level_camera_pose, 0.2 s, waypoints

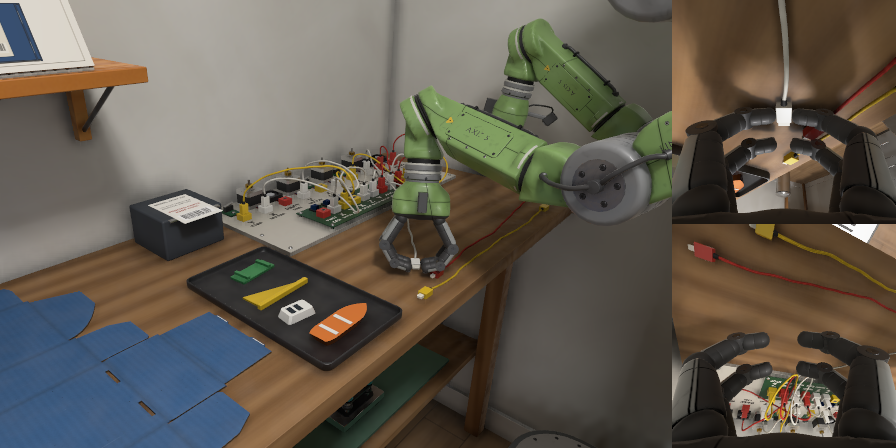R 342 327 1048, -17 99 -1, -36 -7 -93, 27, tips 19 -21 130, 18 22 131, -18 21 131, -18 -21 130. L 138 413 737, -3 96 -27, 99 0 -12, 15, tips 18 15 130, 18 -16 130, -18 -15 130, -18 15 130. Base. Camera 416, 1 41 91, 100 -1 0
R586582512483599499464493407027t500500500i500500500m500500500r500500500 L535603434497596473599500488015t500500500i500500500m500500500r500500500 B500500500

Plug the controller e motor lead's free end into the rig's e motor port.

L535604434497596473599500487010t500498501i500504501m500505500r500495500
